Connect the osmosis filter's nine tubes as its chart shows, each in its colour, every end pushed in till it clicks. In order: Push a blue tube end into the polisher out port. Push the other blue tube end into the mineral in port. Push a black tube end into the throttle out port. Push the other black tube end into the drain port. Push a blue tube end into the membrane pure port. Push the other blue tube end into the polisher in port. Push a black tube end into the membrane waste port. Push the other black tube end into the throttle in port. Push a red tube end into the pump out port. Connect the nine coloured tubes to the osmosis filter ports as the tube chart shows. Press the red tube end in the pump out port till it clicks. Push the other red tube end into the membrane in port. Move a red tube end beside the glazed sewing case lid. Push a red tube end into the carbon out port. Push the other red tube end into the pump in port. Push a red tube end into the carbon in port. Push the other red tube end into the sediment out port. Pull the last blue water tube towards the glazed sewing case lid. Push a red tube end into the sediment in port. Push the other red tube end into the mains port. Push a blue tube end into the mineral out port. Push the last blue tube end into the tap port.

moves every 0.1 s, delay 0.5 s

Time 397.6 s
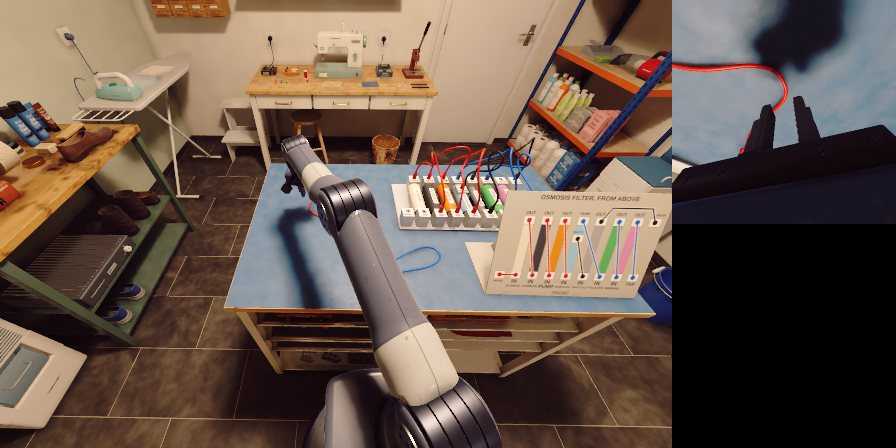C548 R477659427506597525403500523025e508587336

hold
R503499497500502500500
R507500495500505499500
R512500491500509498500
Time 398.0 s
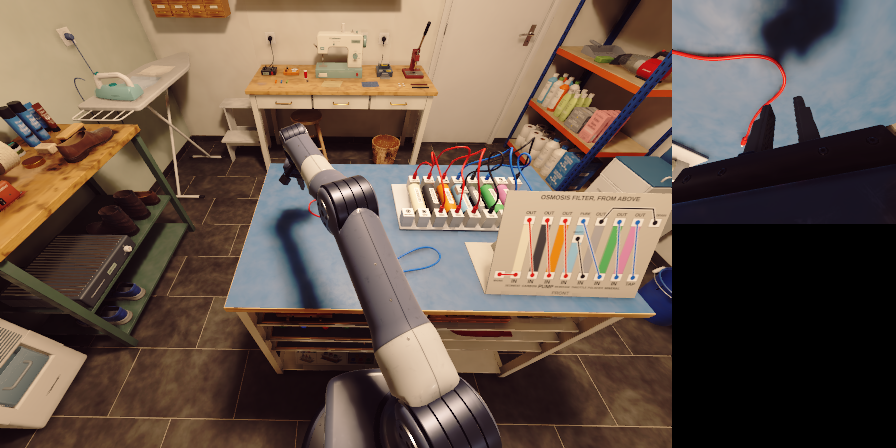C548 R477652427506597525403500523025e509585335

R516501488500512498500
R518501485501515497500
R521502483501517496500
R520501483501519496500
R520501484501519497500
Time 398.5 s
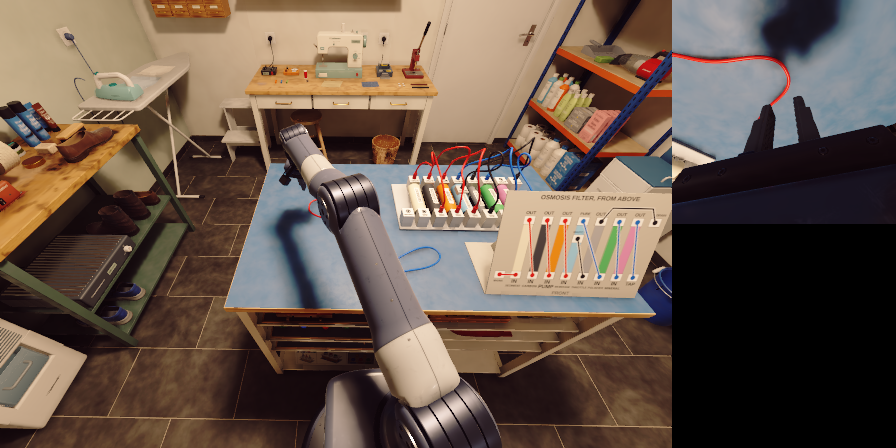C548 R479652425509597524404501528025e509583335

R518501484501519497500
R518500485501519496500
R516501486501518496500
R515501486501518496500
